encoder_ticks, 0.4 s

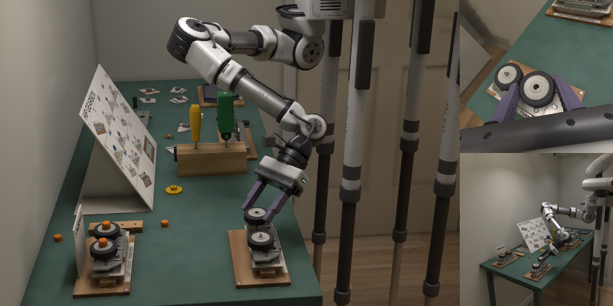R joints -27 104 -114 128 42 -89 -55, 408 477 95, 60 49 -63, 63 -78 0, 55. Torso joints 648. Base. Camera 551 1685 781, -6 -91 -41, -100 8 -1
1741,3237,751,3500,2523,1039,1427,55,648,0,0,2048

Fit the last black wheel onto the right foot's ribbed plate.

1735,3224,736,3495,2507,1039,1434,45,648,0,0,2048
